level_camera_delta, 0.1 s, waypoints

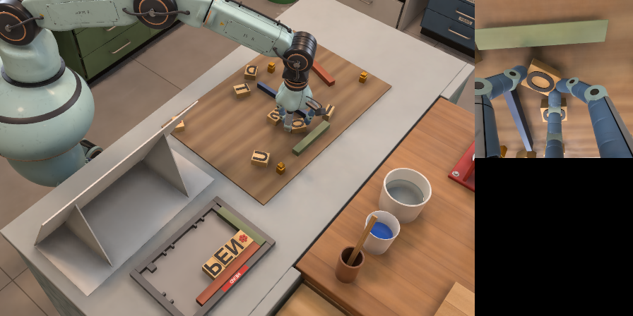R 154 1084 967, 0 100 -1, -97 0 -23, 30, tips 0 -47 146, 9 7 146, -9 7 147. Base. Camera 1116, 1 79 62, 100 -1 0

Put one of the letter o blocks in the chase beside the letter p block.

R500480490500500500485t500511498i500494499m500493498 B501500500
